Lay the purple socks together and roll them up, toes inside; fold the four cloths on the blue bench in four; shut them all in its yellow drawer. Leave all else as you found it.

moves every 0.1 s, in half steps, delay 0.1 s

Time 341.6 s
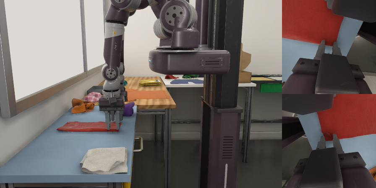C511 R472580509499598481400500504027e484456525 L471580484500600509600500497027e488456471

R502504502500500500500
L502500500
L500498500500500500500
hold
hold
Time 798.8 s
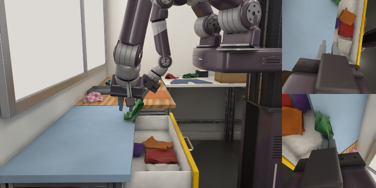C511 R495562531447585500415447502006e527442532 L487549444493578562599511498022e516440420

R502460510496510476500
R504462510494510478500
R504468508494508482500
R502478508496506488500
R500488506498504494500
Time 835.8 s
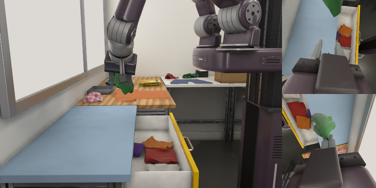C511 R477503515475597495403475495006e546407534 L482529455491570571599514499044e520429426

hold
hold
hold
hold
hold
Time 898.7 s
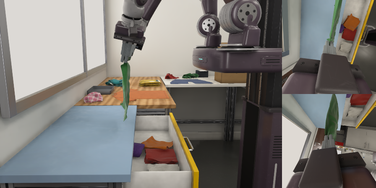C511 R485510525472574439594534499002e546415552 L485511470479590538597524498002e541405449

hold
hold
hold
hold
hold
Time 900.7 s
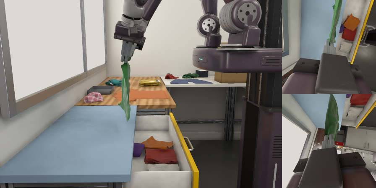C511 R485510524472574439594535499002e546415552 L485511470479590538597524498002e541405449

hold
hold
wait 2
L502498498
R502498502 L502498496
R502498506 L502498496
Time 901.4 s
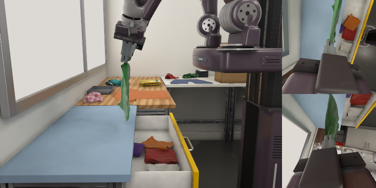C511 R485510524472574439594535499002e546415552 L485511469479590538597524498002e541405449

R502498508500502500500 L502496494
R502498508 L502496492
R502498508 L502498492
R500498508 L502498492500500502500
R502498498 L502498500500500500500
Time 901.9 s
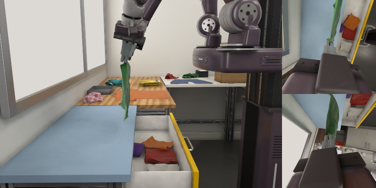C511 R485510526472574438594534498002e546415553 L484510468478590538597524498002e541405448

L502498504500500500500
hold
hold
hold
hold
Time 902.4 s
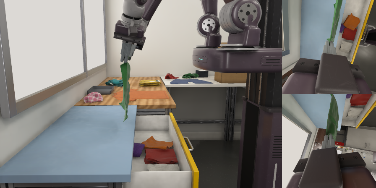C511 R485510526472574439594534498002e546415553 L484510468478590538597524498002e541405448

hold
hold
hold
hold
hold
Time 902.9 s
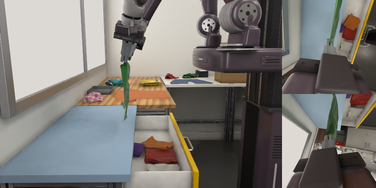C511 R485510526472574439594534498002e546415553 L484510468478590538597524498002e541405448

hold
hold
hold
hold
hold
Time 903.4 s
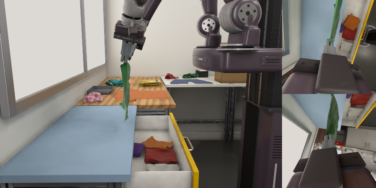C511 R485510526472574439594534498002e546415553 L484510468478590538597524498002e541405448

R488500502 L488500498
R472500503 L472500499500498502500
R456502503502500502500 L458502499
R448502503 L450502499500500502500
R448502503500500504500 L446502499
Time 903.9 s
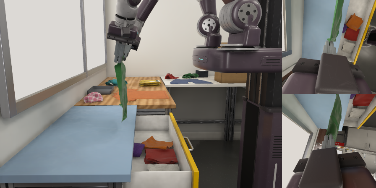C511 R478511526472574439594535499002e542417553 L477511468478590538597524499002e538407448

R448500503 L448500499
R448500503500502504500 L448500501500500504500
R448500503 L448502499
R448502503500500504500 L448502499
R446500503500500506500 L448500499
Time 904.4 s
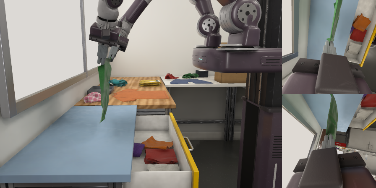C511 R463512527471573439593536499002e533423554 L462512468477590538597525498002e529414448

R446500503 L446500499500498504500
R446500503502502504500 L446502499
R446500503 L448502499
R450500505500502504500 L450500499
R460500505500500504500 L460500499500500504500
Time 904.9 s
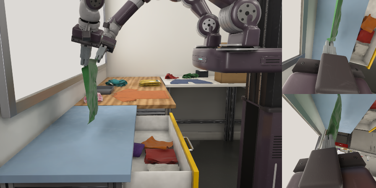C511 R447513527468573439592539499002e522432555 L446513468476589538596526499002e518424448

R472500503 L474500498
R488498502 L488496498
hold
hold
hold
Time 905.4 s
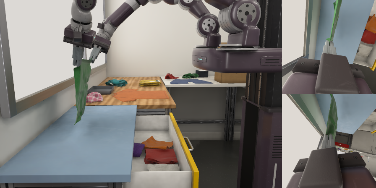C511 R443513527468572439592540499002e520434555 L442513469474589538596528499002e517426448

hold
hold
hold
hold
hold
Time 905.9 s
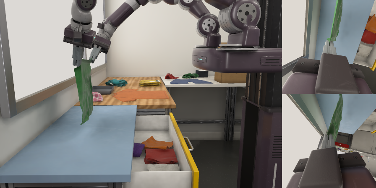C511 R443513527468572439592540499002e520434555 L442513469474589538596528499002e517426448

hold
hold
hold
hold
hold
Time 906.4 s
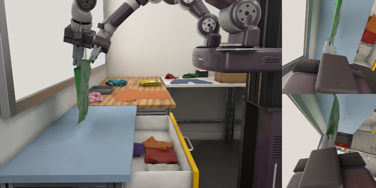C511 R443513527468572439592540499002e520434555 L442513469474589538596528499002e517426448

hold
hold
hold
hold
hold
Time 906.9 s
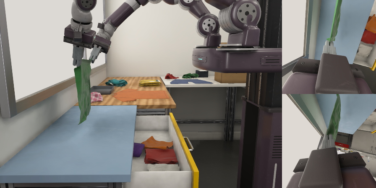C511 R443513527468572439592540499002e520434555 L442513469474589538596528499002e517426448

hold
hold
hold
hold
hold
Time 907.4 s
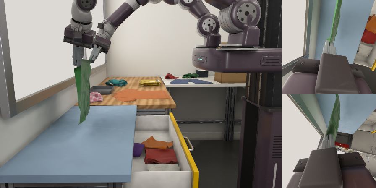C511 R443513527468572439592540499002e520434555 L442513469474589538596528499002e517426448

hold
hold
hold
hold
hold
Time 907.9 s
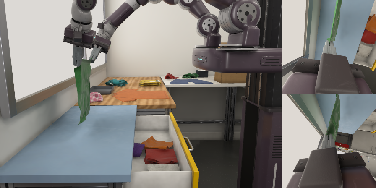C511 R443513527468572439592540499002e520434555 L442513469474589538596528499002e517426448

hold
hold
R500510500502502502500 L502512498500500500500
R502526500 L502526498
R510538500500502502500 L510538498
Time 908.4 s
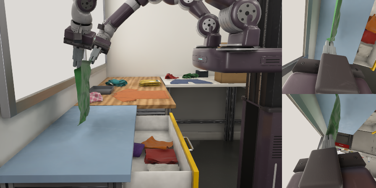C511 R443516527467572439591540499002e519436555 L442516469475589538596528499002e515428448

R520542502 L520542498500500500500
R534536501 L536536499
R546530501 L546530499500500500500
R550528501502500498500 L552528497
R550530499502500494500 L550530497500500498500
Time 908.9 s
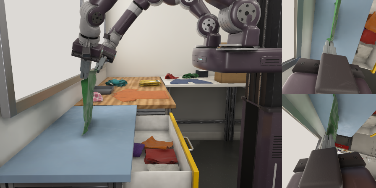C511 R451526527467572439591541498002e521437555 L450526468475589538596528499002e516428448

R546532499500500490500 L546534497500500496500
R546536501500500488500 L544536499500500496500
R544536501500500490500 L544534499500502496500
R546534501500500490500 L546534499500502496500
R546532501502500492500 L548532499500500496500
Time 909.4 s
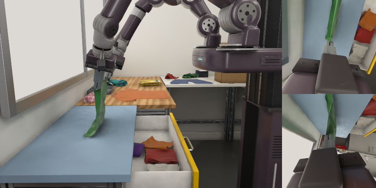C511 R463536527473574439595532498002e522439556 L462536468478590538597524498002e516429447

R546532499502500492500 L546532497500500496500
R546532499500500494500 L546534497500500496500
R546534501500500494500 L544534499500500496500
R546534501502500494500 L544532499500500496500
R544534499502500494500 L546532499498500496500
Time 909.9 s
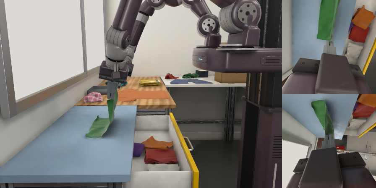C511 R473545527477576439596527498002e522441556 L472545468481590538598521498002e515431447

R544532499500500494500 L546532497498500496500
R544530499500500494500 L544532497500500496500
R536524499500500494500 L536524499
R524518502 L524516500500500498500
R514508502502500498500 L514508500
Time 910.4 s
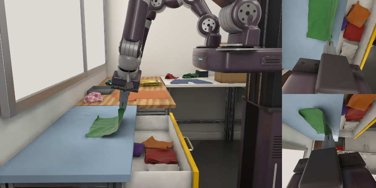C511 R484553526481577439598522498002e523446557 L483553468484591538598518498002e515435447

hold
R502498500 L502498498
hold
R502498500500500500500
hold
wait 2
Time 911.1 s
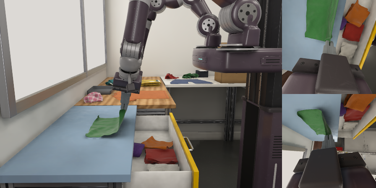C511 R484554526482577439598521498002e523446557 L483554468485591538598517498002e514435447

R488498500 L490496500
R472496501 L474496500
R460498501500498498500 L460498499
R452502501 L452502499
R450508501 L450508499
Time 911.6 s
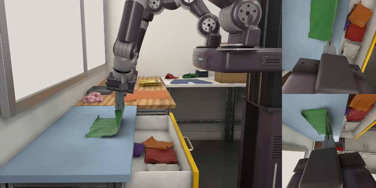C511 R476554526484577439598520499002e519449557 L475554468485591538599517498002e512438447

R452514501 L452514501
R456522501500502500500 L456522501500498498500
R460528501500502498500 L458528499
R460530503500502498500 L460530499500500496500
R460532503500500498500 L462532501
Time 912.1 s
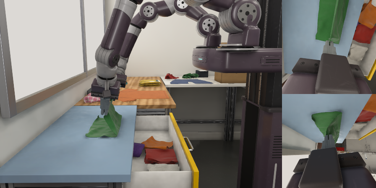C511 R463561526485577439598518499002e512459556 L463561468487592538599514499002e506448447

R464536501500500498500 L464534501
R466538501 L464536501
R466538503 L466540501500500500500
R466538503 L468540501
R466540501 L470542501
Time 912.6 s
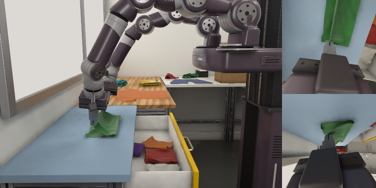C511 R453571527486577438599516499002e508475556 L453571468489592538599513498002e502463447

R470540501 L474540498
R478532502 L482532498
R486520502 L488522500
R494508502 L494510500
L500502500
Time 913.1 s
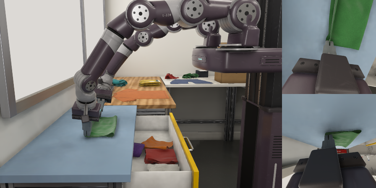C511 R448579527486577438599517499002e507487556 L447579468488592538599513498002e501475448

hold
hold
R502498500500500500516 L504498500500500500516
hold
hold
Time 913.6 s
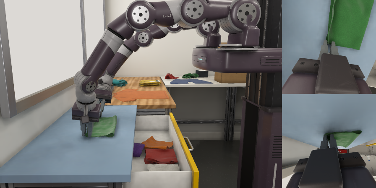C511 R447579527486577438599517499018e507487556 L447580468488592538599514498018e501475448

L502496500
hold
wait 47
R502498500 L500498500
R494498500500500504500 L490498498500500504500
R486496502502500508500 L480494496500500508500
